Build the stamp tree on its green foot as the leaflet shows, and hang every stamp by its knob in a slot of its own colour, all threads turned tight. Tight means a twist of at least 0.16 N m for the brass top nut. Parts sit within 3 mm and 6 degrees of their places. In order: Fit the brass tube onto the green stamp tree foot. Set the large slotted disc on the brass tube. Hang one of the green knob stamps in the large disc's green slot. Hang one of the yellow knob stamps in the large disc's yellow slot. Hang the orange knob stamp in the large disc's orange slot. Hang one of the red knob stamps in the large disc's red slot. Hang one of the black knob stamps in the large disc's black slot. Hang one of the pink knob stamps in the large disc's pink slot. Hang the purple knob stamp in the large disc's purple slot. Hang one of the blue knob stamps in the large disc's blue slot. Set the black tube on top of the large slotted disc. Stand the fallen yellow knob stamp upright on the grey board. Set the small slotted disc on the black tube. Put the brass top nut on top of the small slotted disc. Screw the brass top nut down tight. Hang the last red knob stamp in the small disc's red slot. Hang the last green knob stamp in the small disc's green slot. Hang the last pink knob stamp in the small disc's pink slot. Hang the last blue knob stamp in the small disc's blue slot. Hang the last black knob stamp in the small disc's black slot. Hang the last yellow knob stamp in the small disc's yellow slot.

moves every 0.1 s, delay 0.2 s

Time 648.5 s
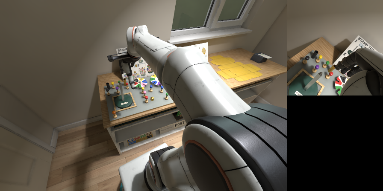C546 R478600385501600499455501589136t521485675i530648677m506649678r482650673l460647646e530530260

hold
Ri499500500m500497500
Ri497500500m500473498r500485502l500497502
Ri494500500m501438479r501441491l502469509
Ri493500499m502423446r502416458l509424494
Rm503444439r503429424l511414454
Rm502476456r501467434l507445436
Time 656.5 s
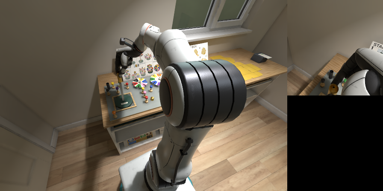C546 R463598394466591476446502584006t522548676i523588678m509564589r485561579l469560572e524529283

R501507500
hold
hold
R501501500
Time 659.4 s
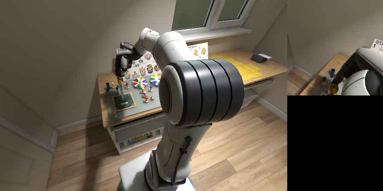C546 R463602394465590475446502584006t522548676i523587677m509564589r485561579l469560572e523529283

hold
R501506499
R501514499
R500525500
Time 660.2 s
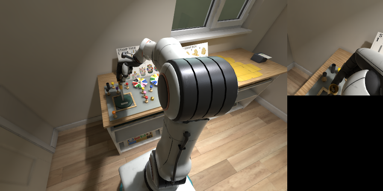C546 R463613394465590475446502584006t522548676i523587677m509564589r485561579l469560572e523530286

R501543500
R501541499
R501536499
R501526499
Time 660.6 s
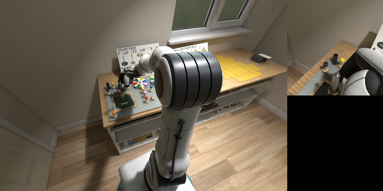C546 R463635394465590475446503584006t522548676i523587677m509564589r485561579l469560572e522531293

R501515499t502513496i501489497
R500505499t500504499i500496499
R500501499t500499500i500501500
Rt500499500
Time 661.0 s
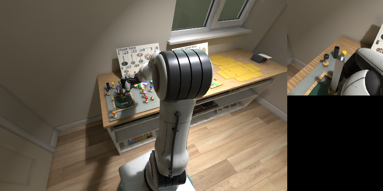C546 R463645394465590475446502584007t522548676i522588678m509564589r485561579l469560572e521532298

Rt500498500i500502500
Rt500498500i500502500
Rt500493500i500506500m500499503r500499502l500499502
Rt500492500i500507500r500500505l500500504
Ri500504500m500498512r500499506l501498505
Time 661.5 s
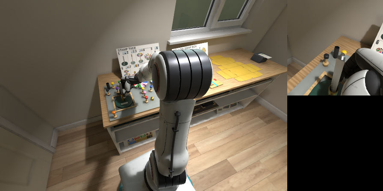C546 R463645394465590475446502584011t522545677i522590678m509564589r485561579l469560572e521532298

Ri499501500m499499512r501495507l502497508
Ri499500500m499499510r501496506l501498505
Rt500499500m499501505r500498506l500500504
Rm500501503r499501505l500500502
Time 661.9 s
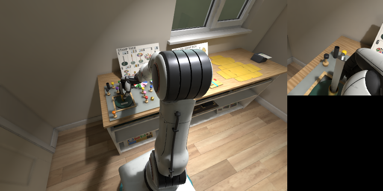C546 R463645394465590475446502584020t522537677i522596678m509561599r486559586l469557578e521532298

Rr500500503l500500502
Rm500500502r500500502
R501499500l501499501
R504495501l501499501
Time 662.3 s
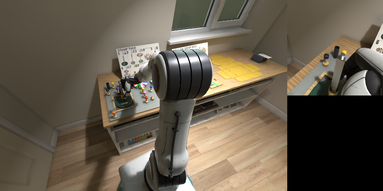C546 R463645394465590475446502584021t521537677i522597678m509562604r486557593l469557583e521532298

R508491504
R517489512l501499501
R527489521
R535493527
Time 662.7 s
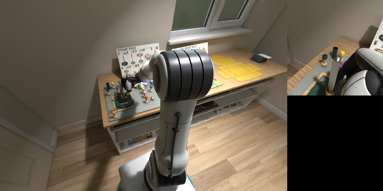C546 R465644394465590475446502584021t521536677i522597678m509561605r486557594l470556584e522532298

R538498530
R539500531
R540499531
R540499531501500500500
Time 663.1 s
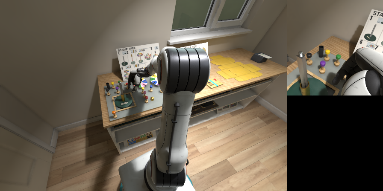C546 R481641408465590475446502584021t521536677i522597678m509561605r486557594l470555585e524534306

R540499531
R539499531
R540498531
R540499531
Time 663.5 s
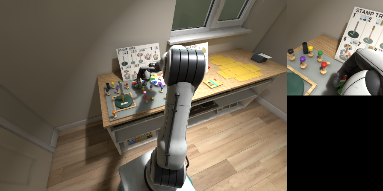C546 R496641420464590475446501584021t521536677i522597678m509561605r486557594l470555585e530540317

R539499531
R540499531
R539498530
R539498531
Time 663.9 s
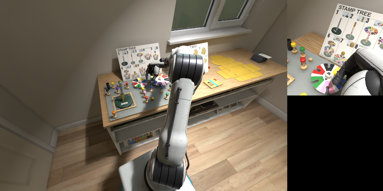C546 R515640436464590475445502584021t521536677i522597678m509561605r486557594l470555585e537549330

R538499530
R536499528502500500500
R530498524
R522498517
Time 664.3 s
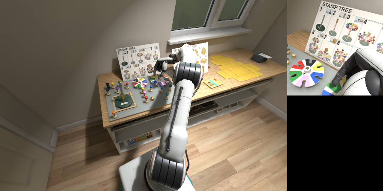C546 R532640450465590475445502584021t521536677i522597678m509561605r486557594l470555585e545564342

R512499510
R505498504
hold
hold
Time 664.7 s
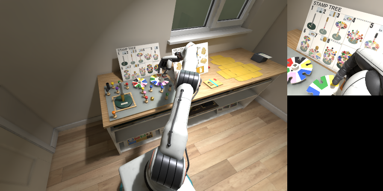C546 R541640457464590476445501584021t521536677i522597678m509561605r486557594l470555585e551578349

hold
hold
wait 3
R499499499
hold
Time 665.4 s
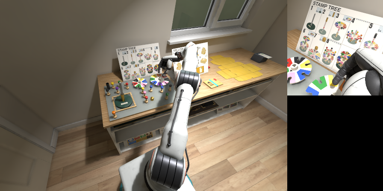C546 R541640457464590477445500584021t521536677i522597678m509561605r486557594l470555585e551578349

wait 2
R499502500
R499508501
R498516502
R497521503
R496524504500501500500
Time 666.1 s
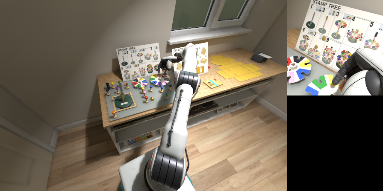C546 R541643458464591477445500584021t521536677i522597678m509561605r486557594l470555585e551579350

R497523503t500503500i500498500
R498516501t500505500i500496500
R499510500
Rt500504500i500496500
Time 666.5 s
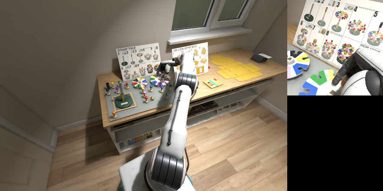C546 R539653460464590476446501584020t522538677i522596678m509561605r486557594l470555585e551583352

R500500499t500504500i500496500
Ri500496500
Rt500504500i500496500
Rt499504500i500496500
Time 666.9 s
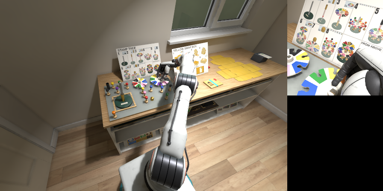C546 R539655460464590477446500584012t522543677i522592678m509561605r486557594l470555585e551584352

Rt499504500i499500500
Rt500504499i500495499m500500499
R499493498t501511496i502488496m500500496r500501496l500501497
R497486496t501517494i503480494m500499495r500500496l501500496
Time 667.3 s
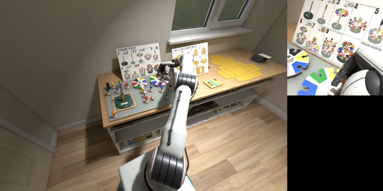C546 R539655460464590477446500584009t522546677i522591678m509561605r486557594l470555585e551584352

R488477490t502518494i503481494m500500495r500500496l501501496
R479471482t501516495i502484495m500500495r500500496l501501496
R471469475t502518494i503482494m500500495r500500496
R468470472m500500496r500501496l500501497
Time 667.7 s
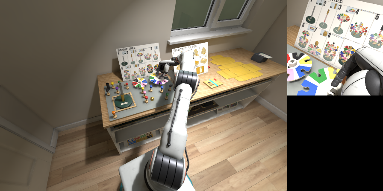C546 R536649457464590477446500584007t522546676i522588678m509561600r486557589l470556580e550579350

R466470471m500500496r500501496l500501497
R465470470m500500496r500501496l500501497
R465470469i502482494m500500496r499501496l500501497
R466471470m500501496r499501497l500501497
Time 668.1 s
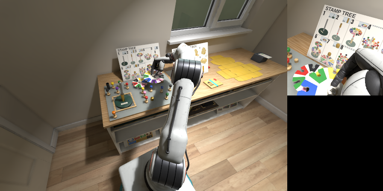C546 R522636445464591477447500585007t522547676i523588678m509562594r486558584l470558576e542558338

R466470470
R465470471t502518495m500502498r500502498l500501498
R465470471
R465470470
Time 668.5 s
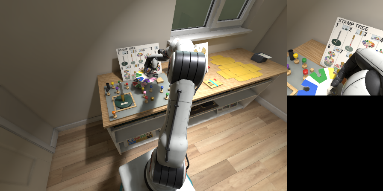C546 R509625434464591478447500585007t522547676i522588678m509563590r486558581l469559573e534544324

R466470469
R465472470
R464475469
R463479468
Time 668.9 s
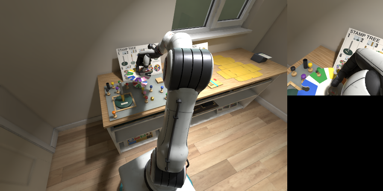C546 R492611419465591478447500585008t522546676i522588678m509564589r486560580l469560572e528536309

R462484467
R461490466
R463498468
R468503472
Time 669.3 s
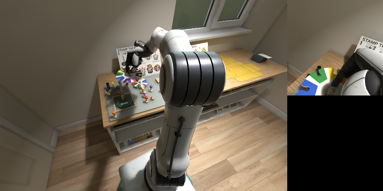C546 R478604407465591477446500584008t522546676i522588678m509564589r486560580l469560572e524531294

R479505481
R489505489
R496503496
R499501499
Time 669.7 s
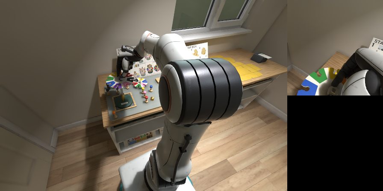C546 R464605395465591477446500584008t522546676i522588678m509564589r486560580l469560572e523529284

hold
hold
hold
hold
R502500500
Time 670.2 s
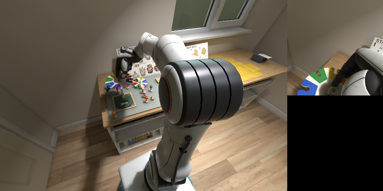C546 R463606395465591477446501584008t522546676i522588678m509564589r486560580l469560572e523529284

hold
hold
hold
R500504498
R499508497501500499500
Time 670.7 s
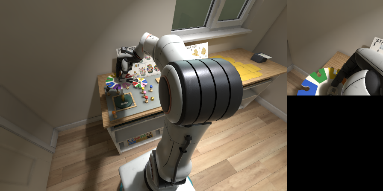C546 R463606395465591477446500584008t522546676i522588678m509564589r486560580l469560572e523529284

R500510498
R501509499501500500500
R501507499
R500503499
